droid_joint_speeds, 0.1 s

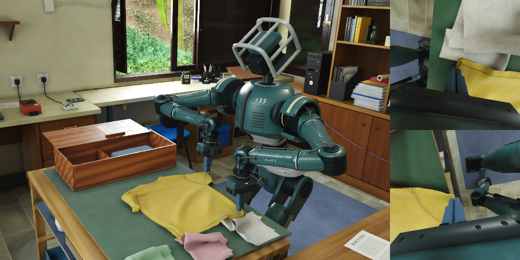R joints 80 33 -100 139 68 -87 18, 267 -87 48, 9 1 -100, -100 1 -9, 2. L joints 78 60 -95 126 76 -82 -23, 348 223 34, 0 1 -100, 100 -1 0, 2. Torso joints 343. Base. Camera 1245 1151 764, -56 -76 -32, -81 58 3

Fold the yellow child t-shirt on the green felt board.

[0.07, -0.01, 0.07, 0.09, 0.08, -0.07, 0.07, 0.99, 0.03, -0.01, 0.02, -0.02, 0.04, -0.03, -0.01, 0.97, 0.000, 0.000, 0.000, 0.00]
